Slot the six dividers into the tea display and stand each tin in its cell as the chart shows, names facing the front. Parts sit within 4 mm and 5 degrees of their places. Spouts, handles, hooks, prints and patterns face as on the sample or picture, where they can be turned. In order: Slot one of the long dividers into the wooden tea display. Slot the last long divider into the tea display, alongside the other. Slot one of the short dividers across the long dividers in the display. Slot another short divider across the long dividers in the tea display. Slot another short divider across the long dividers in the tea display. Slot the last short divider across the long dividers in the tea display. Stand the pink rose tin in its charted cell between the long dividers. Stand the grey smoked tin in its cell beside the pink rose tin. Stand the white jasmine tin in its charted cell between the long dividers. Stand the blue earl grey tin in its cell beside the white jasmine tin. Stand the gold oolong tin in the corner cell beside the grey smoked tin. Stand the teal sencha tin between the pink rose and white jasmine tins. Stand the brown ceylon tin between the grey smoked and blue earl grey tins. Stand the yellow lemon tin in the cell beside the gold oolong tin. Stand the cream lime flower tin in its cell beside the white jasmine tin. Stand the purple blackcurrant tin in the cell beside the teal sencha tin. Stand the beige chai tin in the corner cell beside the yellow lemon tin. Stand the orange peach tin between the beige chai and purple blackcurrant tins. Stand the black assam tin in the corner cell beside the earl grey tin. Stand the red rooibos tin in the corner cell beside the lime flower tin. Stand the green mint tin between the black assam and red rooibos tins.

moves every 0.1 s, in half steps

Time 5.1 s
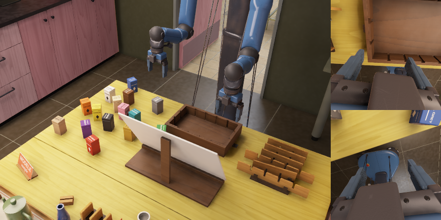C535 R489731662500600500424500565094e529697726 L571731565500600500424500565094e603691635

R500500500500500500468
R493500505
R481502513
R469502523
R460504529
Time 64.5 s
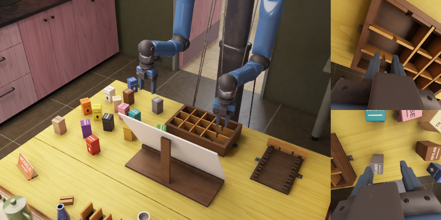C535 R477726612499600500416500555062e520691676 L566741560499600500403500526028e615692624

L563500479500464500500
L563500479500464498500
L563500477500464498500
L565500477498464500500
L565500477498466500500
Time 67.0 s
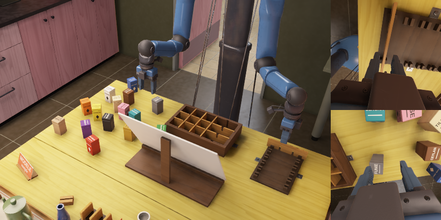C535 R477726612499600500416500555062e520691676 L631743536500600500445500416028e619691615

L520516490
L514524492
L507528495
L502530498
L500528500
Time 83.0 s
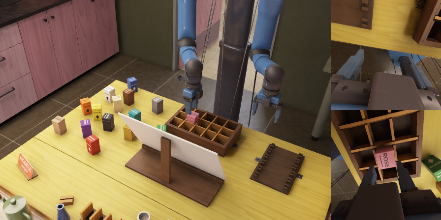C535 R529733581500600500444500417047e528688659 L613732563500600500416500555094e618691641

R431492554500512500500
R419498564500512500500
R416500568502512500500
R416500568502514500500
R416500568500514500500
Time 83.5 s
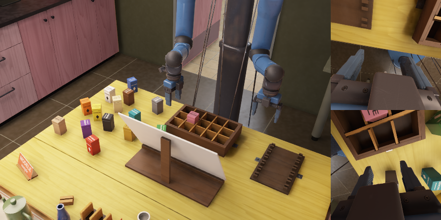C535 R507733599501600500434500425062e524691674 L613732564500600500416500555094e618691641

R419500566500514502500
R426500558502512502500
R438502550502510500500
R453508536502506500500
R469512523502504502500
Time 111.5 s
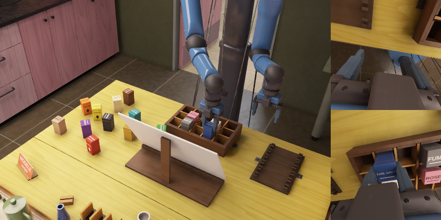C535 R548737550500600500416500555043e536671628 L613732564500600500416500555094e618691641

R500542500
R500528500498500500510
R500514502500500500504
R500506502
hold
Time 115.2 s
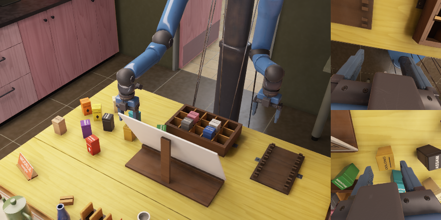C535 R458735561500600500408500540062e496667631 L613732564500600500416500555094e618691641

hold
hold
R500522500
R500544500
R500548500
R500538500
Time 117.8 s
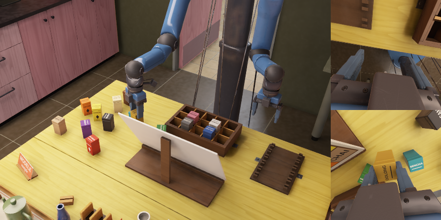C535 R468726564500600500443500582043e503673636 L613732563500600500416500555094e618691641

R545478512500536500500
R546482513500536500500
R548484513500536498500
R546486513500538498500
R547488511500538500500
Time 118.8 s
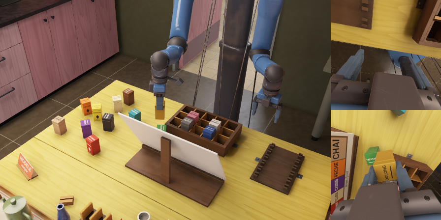C535 R494719570499600500510500599043e515681644 L613732564500600500416500555094e618691641

R548496513500536498500
R548496513500538500500
R550498513498538500500
R548498513496536499500
R541504512498532500500
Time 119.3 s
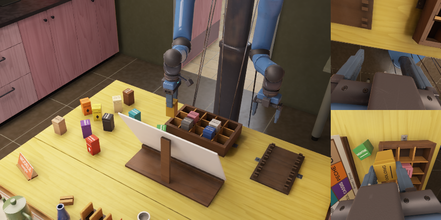C535 R508718573500600499544501590043e521684649 L613732563500600500416500555094e618691641

R531506508502526500500
R517506505502514498500
hold
hold
R500498500500500500500
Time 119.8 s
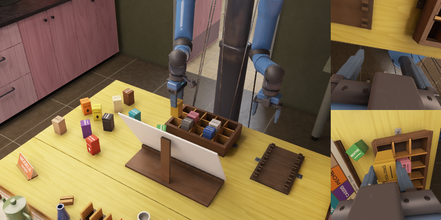C535 R512720574500600500554500584043e522685650 L613732563500600500416500555094e618691641

R500498500
R500502500
R500518498
R501538496502500500500
R500558498
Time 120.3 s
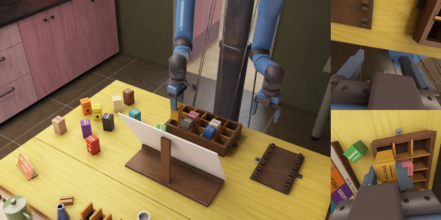C535 R512725573500600501554500584043e522685650 L613732564500600500416500555094e618691641

R500568500
R500564502
R500554500
R500542500
R502528502500500500510
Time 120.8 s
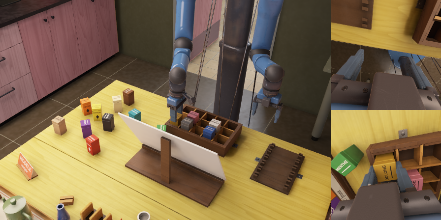C535 R512741574500600501554499584043e522686652 L613732564500600500416500555094e618691641

R502516502500500500504
R500506500
hold
hold
hold
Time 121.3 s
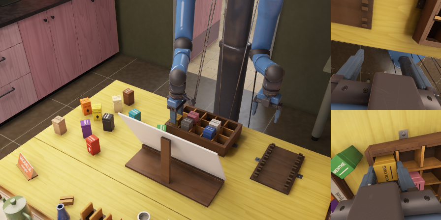C535 R512742574500600501554499584047e523686653 L613732564500600500416500555094e618691641

hold
hold
hold
hold
R500488500
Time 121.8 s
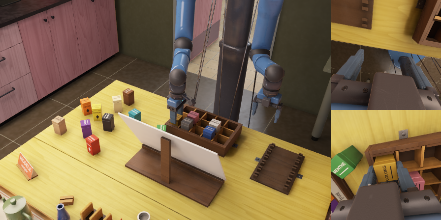C535 R512742574500600501554499584047e523686653 L613732564500600500416500555094e618691641

R500478500
R500466500
R496462501500502500515
R472468507500504500500
R446478514500506500500
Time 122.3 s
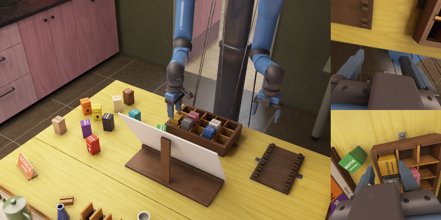C535 R510734574500600500556500583055e522686652 L613732564500600500416500555094e618691641

R423490520500508500500
R406498523500508500500
R400500526500508500500
R398500526500510502500
R400500524500510502500
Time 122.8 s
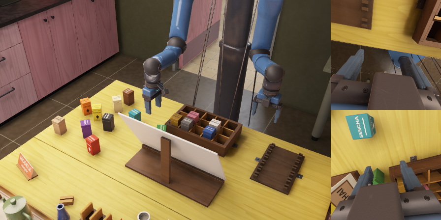C535 R482733582500600500563500578062e514686655 L613732564500600500416500555094e618691641

R406500525500508500500
R416500523500508500500
R428500517500508502500
R447504513500506502500
R466510510
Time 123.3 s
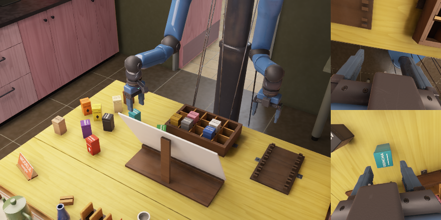C535 R464733587500600500568500574062e507684654 L613732564500600500416500555094e618691641

R483508505502502500500
hold
hold
hold
hold
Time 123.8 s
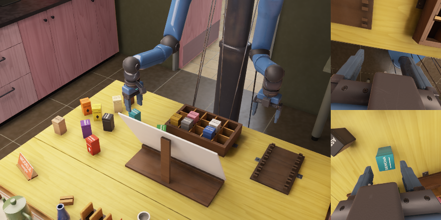C535 R462734587500600500568500573062e505684654 L613732564500600500416500555094e618691641

R500522500
R500544498498498500500
R502548500
R500540500
R500524500
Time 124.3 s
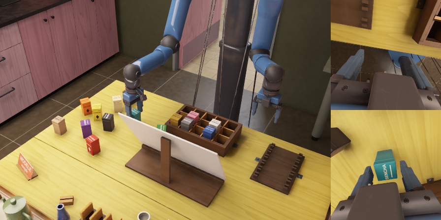C535 R462745587500600500568500574062e506684654 L613732564500600500416500555094e618691641

hold
hold
R500498500500500502460
R500498500500500500460
R502500500500500500460
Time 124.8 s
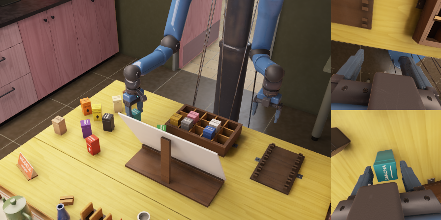C535 R462745587500600500568500574062e506684654 L613732564500600500416500555094e618691641

R500500500
hold
R500498500500500500460
R500498500500500500490
R500490500500500500490
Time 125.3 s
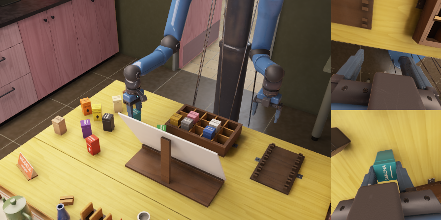C535 R462745587500600500568500574043e506684654 L613732564500600500416500555094e618691641

R500482500500500500490
R500474500
R502466500
R510450500500498500500
R525434497500496500500
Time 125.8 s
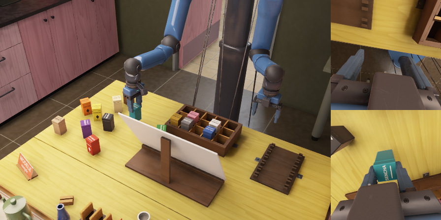C535 R463734587500600499567501574043e506684654 L613732564500600500416500555094e618691641

R552430491502496500500
R576436486502496498500
R593450483500494498500
R603464480500494500500
R607476481496494501500
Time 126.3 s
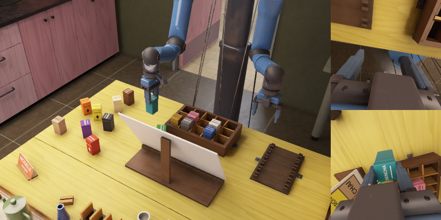C535 R486720582499600499563501578043e513685654 L613732563500600500416500555094e618691641

R609482484494494501500
R608488485494494499500
R609492482496494499500
R610496480498494498500
R610498478500496498500
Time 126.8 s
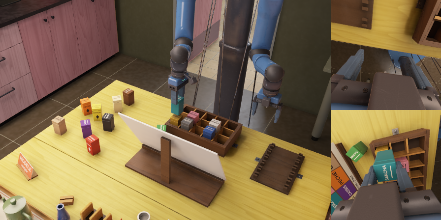C535 R516718577499600496559504581043e523687654 L613732564500600500416500555094e618691641

R608500477502496498500
R604500477502494498500
R591498478504494499500
R576500484504496499500
R555504488502498498500
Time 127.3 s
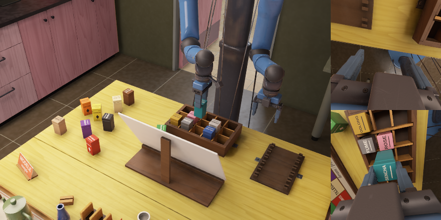C535 R541718571499600499555501583043e531684647 L613732563500600500416500555094e618691641

R538506491502498498500
R519504497
hold
R498500500
hold
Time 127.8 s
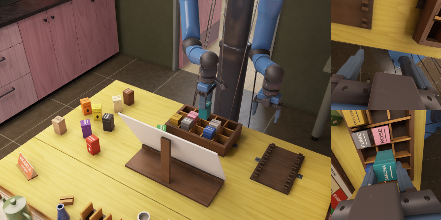C535 R545719570500600500555500584043e533683646 L613732564500600500416500555094e618691641

R500502500
R500518500
R500540502
R500558502
R500568500
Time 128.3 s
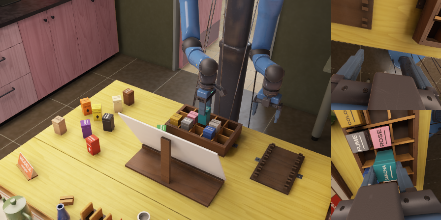C535 R545730570500600500555500584043e533684647 L613732564500600500416500555094e618691641

R500566500
R500558500
R500542500
R500528502498500500510
R500516502498500500504
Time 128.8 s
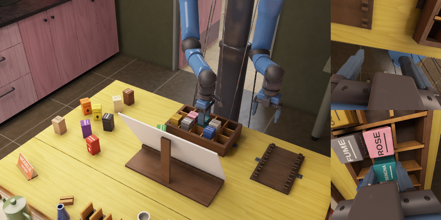C535 R545742570500600500555500584043e532684649 L613732563500600500416500555094e618691641

R500506500
hold
hold
R500500500
hold
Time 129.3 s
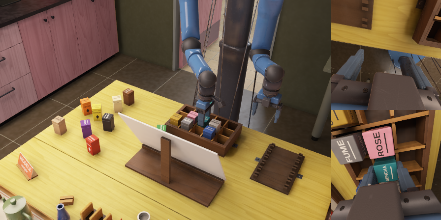C535 R545743570500600500555500584047e532684649 L613732563500600500416500555094e618691641

hold
hold
hold
R500488500
R500476500
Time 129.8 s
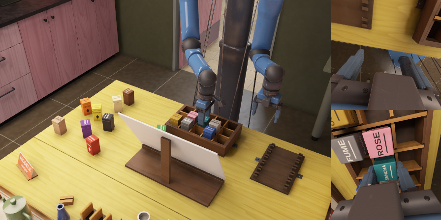C535 R545741570500600499555500584047e532684649 L613732564500600500416500555094e618691641

R500464500500498500500
R495458503500496500515
R474464518500488500500
R449480535502478500500
R428492548502468500500
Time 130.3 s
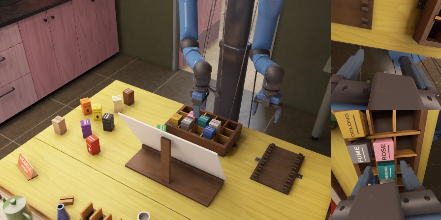C535 R537733575500600500544500590062e530686653 L613732563500600500416500555094e618691641

R415498553500464500500
R410500559500462502500
R412500559500462502500
R412500557500462500500
R412500557502462500500
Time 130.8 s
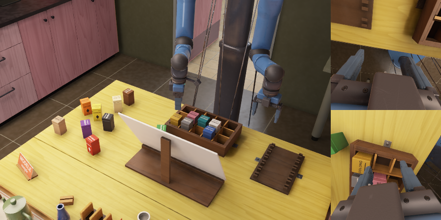C535 R513733591501600499509501600062e525690668 L613732564500600500416500555094e618691641

R412500557502462502500
R410500559500462502500
R410500559500462502500
R410500559502460502500
R410500557502460500500
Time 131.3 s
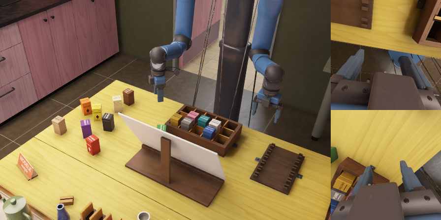C535 R489733608500600499472501596062e523692678 L613732564500600500416500555094e618691641

R410502557502462500500
R410500557502462502500
R408500558500462502500
R408500558500462502500
R411500555502462502500
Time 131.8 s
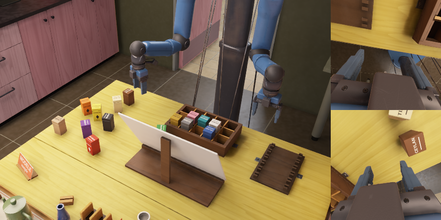C535 R467733623501600499443501582062e521692679 L613732564500600500416500555094e618691641

R420500550502466502500
R431502544502472500500
R447506531502478502500
R466512520502484502500
R484508509500492500500
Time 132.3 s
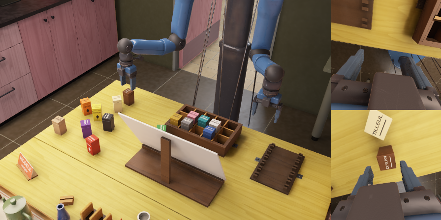C535 R451735634500600500424500565062e515691678 L613732564500600500416500555094e618691641

hold
hold
R500500500
hold
R500512500
R500532500
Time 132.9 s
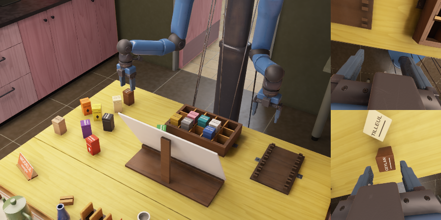C535 R450737633501600500424501565062e515691678 L613732564500600500416500555094e618691641

R502544500
R500544500500500502500
R500532500
R500514500
hold
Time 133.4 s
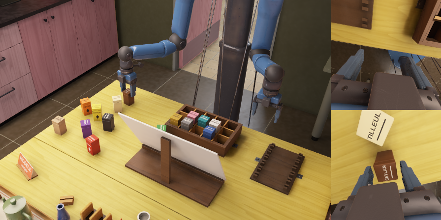C535 R450745633500600500424500565062e516691679 L613732564500600500416500555094e618691641

hold
R502500500500500500497
hold
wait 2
R500498500500500500497
hold
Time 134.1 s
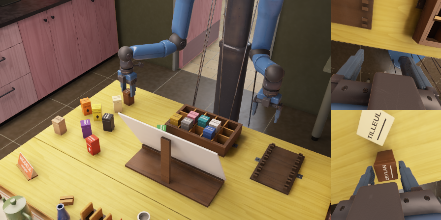C535 R451745633500600500424500565056e516691679 L613732564500600500416500555094e618691641

R500500500500500500497
hold
R500500500500500500497
hold
R500498500500500500497
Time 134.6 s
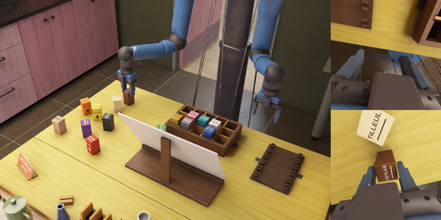C535 R451745633500600500424500565047e516691679 L613732564500600500416500555094e618691641

hold
R500500500500500500497
hold
R500500500500500500497
hold
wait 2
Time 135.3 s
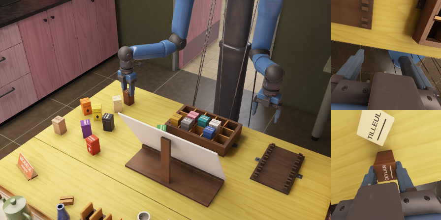C535 R450745633500600500424500565044e516691679 L613732564500600500416500555094e618691641

R500490500500502500500
R500474500500506500500
R507456495500512500500
R517440487500518500500
R531434475500524500500
